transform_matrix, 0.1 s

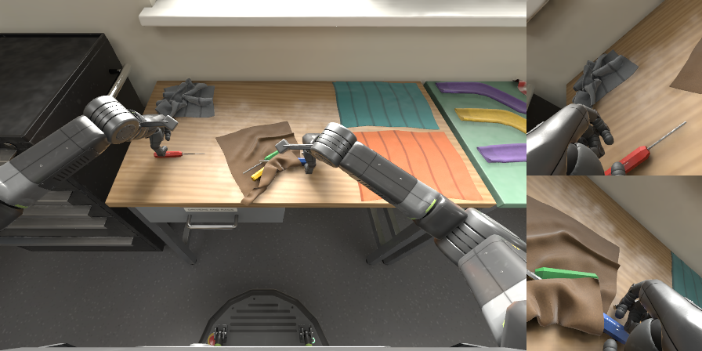R 522 -128 784, 0 0 -100, 100 -1 0, 16, tips 17 25 107, 17 69 108, 6 44 74, -10 40 66, -21 39 59. L 551 280 825, 0 0 -100, -100 0 0, 13, tips 18 -27 107, 17 -67 108, 6 -43 74, -10 -40 66, -21 -40 59. Base. Head 0 52. Camera 100 1 1338, 56 0 -83, 0 -100 0
right matrix: 0.006 1.000 -0.001 0.522 1.000 -0.006 -0.001 -0.128 -0.001 -0.001 -1.000 0.784; gripper: 0.016; thumb: 0.017 0.025 0.107; index: 0.017 0.069 0.108; middle: 0.006 0.044 0.074; ring: -0.010 0.040 0.066; little: -0.021 0.039 0.059
left matrix: -0.001 -1.000 0.002 0.551 -1.000 0.001 -0.001 0.280 0.001 -0.002 -1.000 0.825; gripper: 0.013; thumb: 0.018 -0.027 0.107; index: 0.017 -0.067 0.108; middle: 0.006 -0.043 0.074; ring: -0.010 -0.040 0.066; little: -0.021 -0.040 0.059
base: 0.000 0.000 0.000
head: 0.000 0.907

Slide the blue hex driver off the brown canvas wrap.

right matrix: 0.007 1.000 0.000 0.522 1.000 -0.007 -0.001 -0.128 -0.001 0.000 -1.000 0.780; index: 0.017 0.070 0.108; little: -0.021 0.039 0.060
left index: 0.017 -0.066 0.108; little: -0.021 -0.040 0.060
head: -0.002 0.906
